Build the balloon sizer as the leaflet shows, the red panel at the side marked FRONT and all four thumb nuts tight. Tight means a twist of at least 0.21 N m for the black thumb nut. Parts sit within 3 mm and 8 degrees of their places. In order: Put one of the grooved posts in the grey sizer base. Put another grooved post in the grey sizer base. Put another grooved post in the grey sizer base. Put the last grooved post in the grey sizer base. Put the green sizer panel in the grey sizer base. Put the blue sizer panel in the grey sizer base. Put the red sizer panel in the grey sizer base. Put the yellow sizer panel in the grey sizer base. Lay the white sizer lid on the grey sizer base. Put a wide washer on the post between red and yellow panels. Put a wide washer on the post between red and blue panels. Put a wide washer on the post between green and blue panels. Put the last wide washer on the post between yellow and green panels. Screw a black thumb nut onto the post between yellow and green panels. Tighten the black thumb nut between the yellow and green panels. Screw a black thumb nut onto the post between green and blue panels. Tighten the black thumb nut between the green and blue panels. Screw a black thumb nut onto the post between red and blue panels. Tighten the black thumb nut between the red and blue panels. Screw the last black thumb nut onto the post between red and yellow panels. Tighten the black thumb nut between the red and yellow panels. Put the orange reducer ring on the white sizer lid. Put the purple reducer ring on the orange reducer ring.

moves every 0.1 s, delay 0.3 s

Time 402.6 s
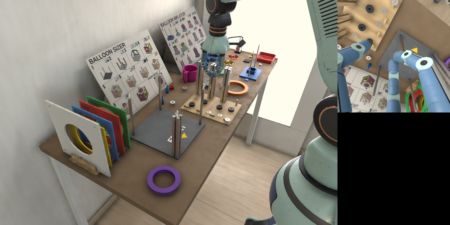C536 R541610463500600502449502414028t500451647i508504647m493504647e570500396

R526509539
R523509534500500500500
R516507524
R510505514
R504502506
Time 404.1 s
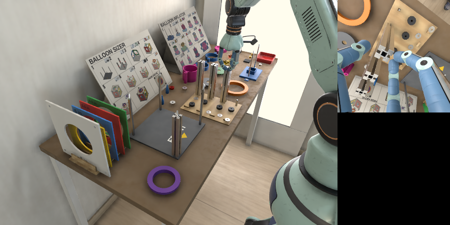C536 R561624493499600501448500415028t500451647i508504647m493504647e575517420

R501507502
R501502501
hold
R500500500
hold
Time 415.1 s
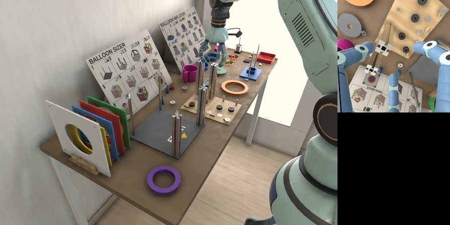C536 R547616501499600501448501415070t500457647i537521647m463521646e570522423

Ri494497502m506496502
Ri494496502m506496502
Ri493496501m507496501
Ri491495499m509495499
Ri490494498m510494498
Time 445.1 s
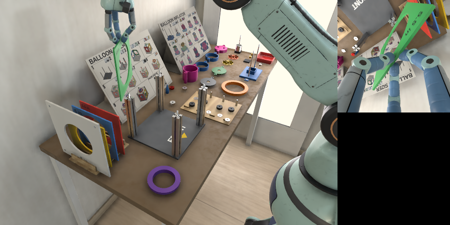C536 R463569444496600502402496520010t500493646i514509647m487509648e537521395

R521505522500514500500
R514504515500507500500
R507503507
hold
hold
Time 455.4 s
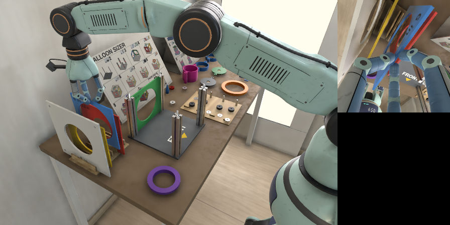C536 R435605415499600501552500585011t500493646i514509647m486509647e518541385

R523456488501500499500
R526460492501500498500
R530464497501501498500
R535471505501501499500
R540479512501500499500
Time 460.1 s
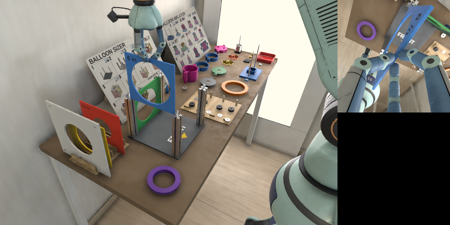C536 R482577423498600498552503585010t500493646i514509647m486509647e556500380

R500501500
hold
hold
R500503501
R500509501
R501519501499500500500
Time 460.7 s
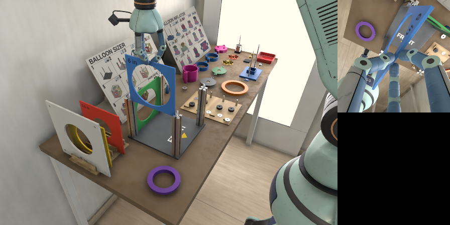C536 R482579423498600498552503586010t500493646i514509647m486509647e556500380

R501528502
R501536502499501501500
R501542501
R501544500
R500544500
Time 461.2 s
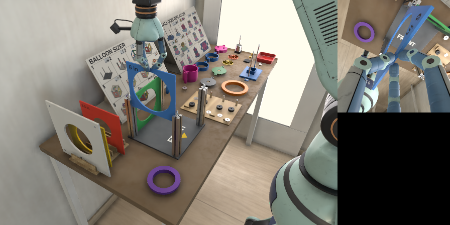C536 R482587424498600497552503585010t500493646i514509647m486509647e554501382

R500542500
R501539500
R501532501
R500523501
R500514500
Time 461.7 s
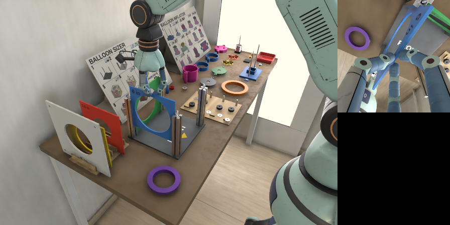C536 R482611425497600497553504585010t500493646i514509647m486509647e548507386

R500507500
hold
R501501500499500500500
hold
hold
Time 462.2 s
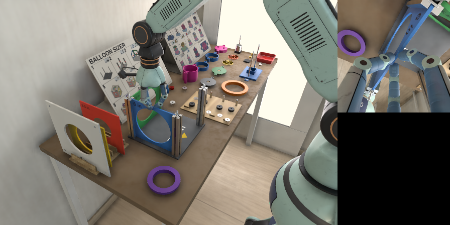C536 R482623425497600497553504585010t500493647i514509647m486509647e544511389

R500500500t500508496i500499500m500499500
Rt500503499
R500499500t500499500i501500500m499500500
R501498500t500496500i503500500m497500500
R500496500t500495500i505501500m495501500
R499492500t500485499i509504499m490504499
R495485500t500487500i506503500m494503500
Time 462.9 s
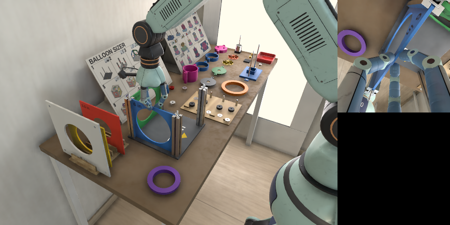C536 R482623425497600496553505585012t500492647i515510647m486510647e544511389

R488479500t500492500i501500500m499500500
R477481499501500500500t500499500i498498500
R466487498
R458494499501500499500
R453500499502500499500i499500500m501499500
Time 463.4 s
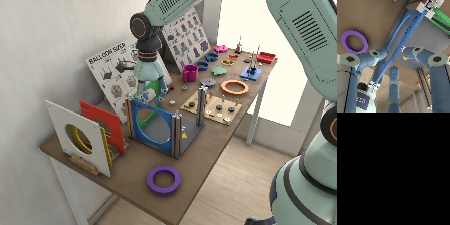C536 R478615425497600496553505585032t500477647i521512647m479513647e544510387

R451503498
R451504498501500500500
R455504499501500500500
R460503499501500500500
R470502499
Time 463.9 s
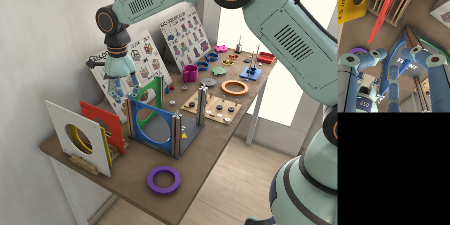C536 R457613424498600498553502585028t500478647i519511647m481511647e531522389

R481502500
R491501500501500501500
hold
hold
hold
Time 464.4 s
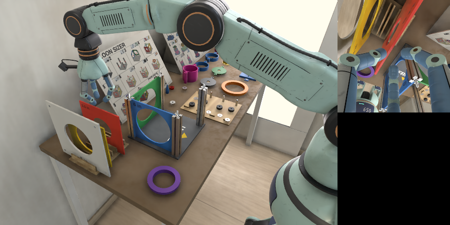C536 R438614423499600499553501585028t500478647i519511647m481511647e518545390

hold
hold
R500503500
R499507501
R498513501
R498517501
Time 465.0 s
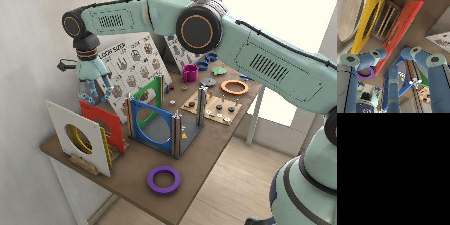C536 R437614423499600500553501585028t500478647i519511647m481511647e518544390

R499518499
R499515498
R500509498
R500504499
hold
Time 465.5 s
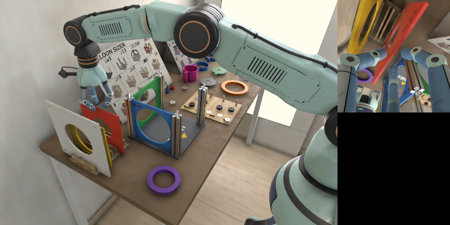C536 R437621423499600500553501585028t500478647i519511647m481511647e517547390

R500501500
hold
hold
Rt500506501i495497500m505497500
Rt500510498
Rt500511497i495497500m505497500
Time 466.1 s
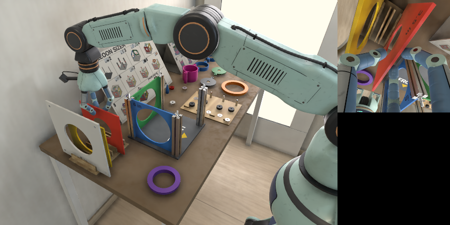C536 R436624423499600500553501585028t500478647i519511647m481511647e516548390

Rt500513496
Rt500511496
Rt500510496
Rt500511496i498497499m502497499
Ri498495498m502495498
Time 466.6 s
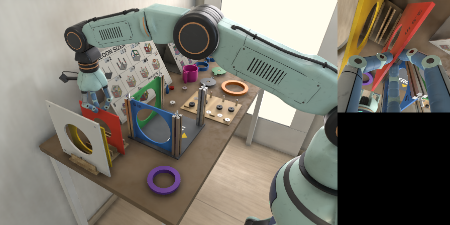C536 R436624423499600500553501585012t500492644i514509647m486509647e516548390

Ri497492497m502492497
Ri497490496m502490496
Ri496489496m503489496
hold
R500499500
R500495500
R500489500
R502478499500499500500
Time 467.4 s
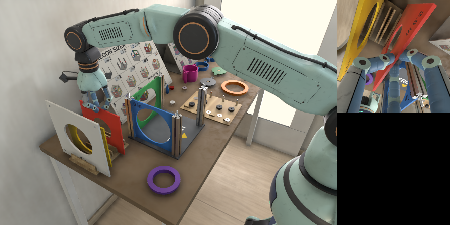C536 R436624423499600500553501585010t500493645i514509647m486509647e516548390

R505468498500497500500
R511460496500493500500
R517456494500488500500
R522454493500483500500
R525455492500480500500
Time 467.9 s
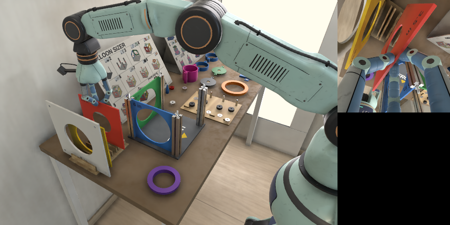C536 R437615422499600500551501586010t500493645i514509647m486509647e518543389

R527456492500479500500
R529456492500478499500
R531459493500477499500
R533462496501476500500
R538469501501475500500
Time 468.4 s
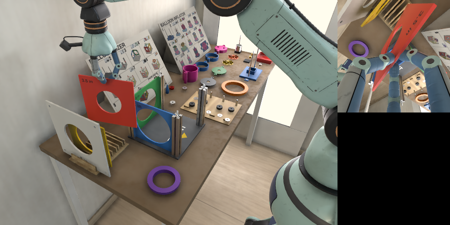C536 R450590419497600501521500598010t500493645i514509647m486509647e531521385

R543478506500474499500
R547487511500473499500
R550493514501473499500
R550496515501474500500
R550498515501474500500
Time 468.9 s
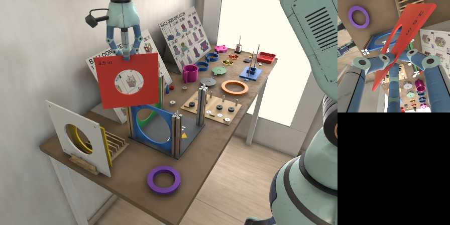C536 R472572418497600501469498595010t500493645i514509647m486509647e554500378

R550499516501474499500
R549500516501475499500
R547501515501480499500
R543501513501485499500
R532501510501491499500
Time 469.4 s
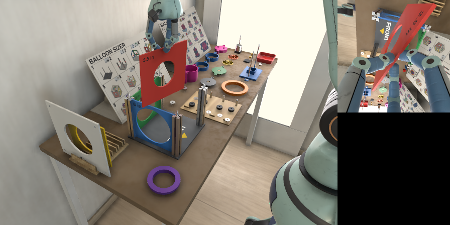C536 R497570426496600502431496572010t500493645i513509647m486509647e569493374

R520501507500496499500
R509501503
hold
R500500500
hold
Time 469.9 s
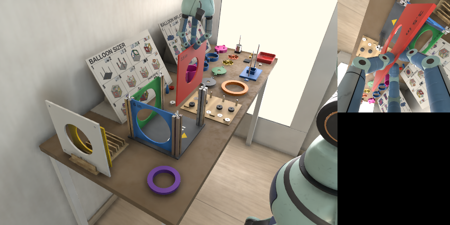C536 R517571432495600502415495552010t500493646i513509647m486509647e578489370

hold
R500501499
R500503498
R500506497501500499500
R501508497
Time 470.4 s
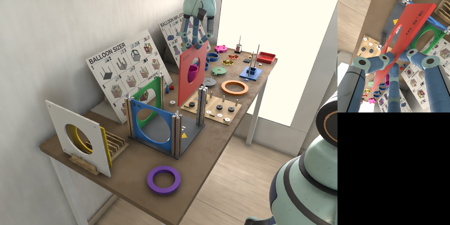C536 R518572432496600502415496552010t500493646i513509647m486509647e578489370

R500510498
R500510499
R500508500
R500504500
R500502500
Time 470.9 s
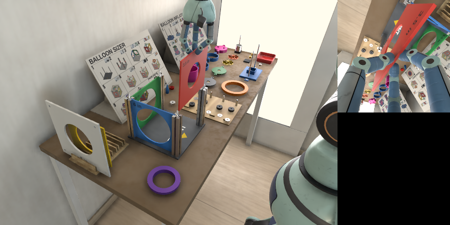C536 R518576431497600503415496552010t500493646i513509647m486509647e578489370

hold
hold
hold
R500501500
R500502500
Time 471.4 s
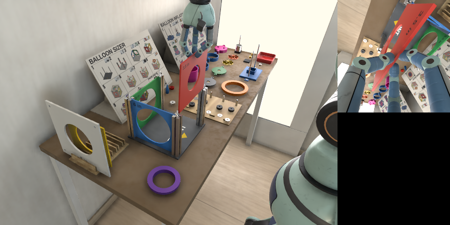C536 R518578431497600503415496552010t500493646i513509647m486509647e578489370

R500503501500501501500
R500504501
R500504500500500500500
R500503500
R500502500
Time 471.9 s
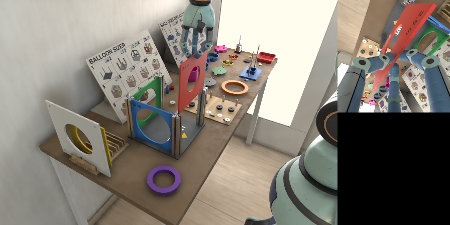C536 R518579431496600503415495553010t500493646i513509647m486509647e578489370

R500501500
hold
hold
R500503500
R500509500
R499519500
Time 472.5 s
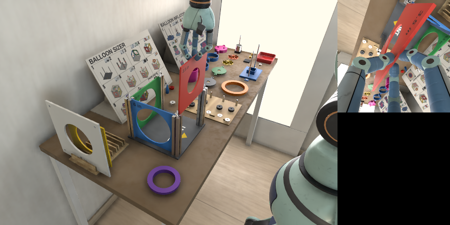C536 R518580431496600503415495553010t500493646i513509647m486509647e577490371

R499528499
R499536500500500499500
R500541500
R500544500
R500544500
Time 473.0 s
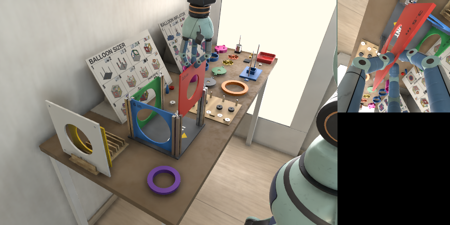C536 R518588431496600503415496553010t500493646i513509647m486509647e575491373

R500543500
R500540500500500500500
R500532500
R501524499
R501514499
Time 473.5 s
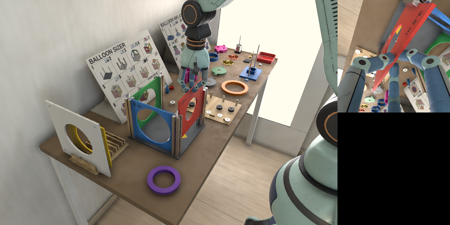C536 R517612432498600502415497553010t500493646i513509647m486509647e566496382

R500507499
hold
hold
Rt500507496i500499500m500499500
R501499500t500503499
